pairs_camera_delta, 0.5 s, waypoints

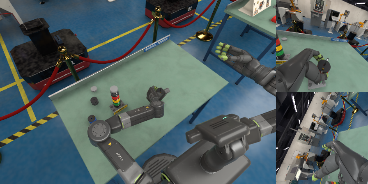R 334 -161 606, -93 -34 13, 32 -60 73, 96, tips 15 -12 123, 21 106 124, 4 106 125, -13 107 122, -28 104 102. L 137 0 977, 54 -7 84, 70 59 -40, 42, tips 15 -17 124, 23 -74 125, 6 -75 125, -10 -43 56, -22 -42 51. Base. Camera 970, 1 -56 -83

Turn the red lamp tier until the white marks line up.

R: position x=+0 y=+0 z=+0 rotation rx=+0.1 ry=+0.0 rz=+0.0 | L: position x=-1 y=+3 z=-1 rotation rx=+0.3 ry=-12.5 rz=-18.3 grip=-15 thumb thumb_x=+2 thumb_y=-24 thumb_z=-6 index index_x=-1 index_y=+10 index_z=-2 middle middle_x=+0 middle_y=+12 middle_z=-4 ring ring_x=+0 ring_y=+1 ring_z=+0 little little_x=+0 little_y=+0 little_z=+0 | base forward=+0 left=+0 turn_left=+0.0
